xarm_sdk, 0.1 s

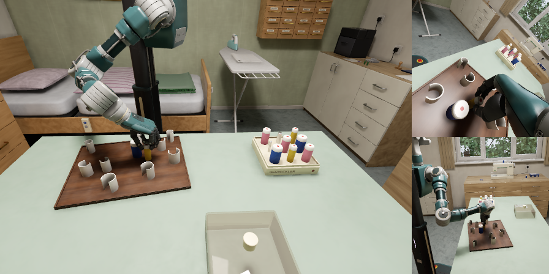R 139 -468 66, -1 0 -100, 83 56 -1, 16, tips 15 32 124, 24 62 125, 6 62 125, -10 40 64, -21 40 57. Base. Camera 473 -997 487, -19 82 -54, 97 24 3
arm.set_servo_cartesian([138.8, -468.3, 66.1, -179.5, -0.1, 123.7])
arm.set_gripper_position(138)
arm.move_thumb(15.2, 31.6, 123.9)
arm.move_index(23.7, 62.0, 125.2)
arm.move_middle(6.5, 62.4, 124.7)
arm.move_ring(-10.0, 40.1, 63.7)
arm.move_little(-21.2, 39.5, 57.5)
base.move(0.0, 0.0, 0.0)

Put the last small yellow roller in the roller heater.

arm.set_servo_cartesian([141.7, -466.9, 89.1, -179.6, -0.1, 122.1])
arm.set_gripper_position(5)
arm.move_thumb(16.0, 40.1, 121.8)
arm.move_index(22.7, 56.1, 124.3)
arm.move_middle(6.4, 58.9, 123.6)
arm.move_ring(-10.0, 40.1, 60.8)
arm.move_little(-20.5, 40.5, 55.2)
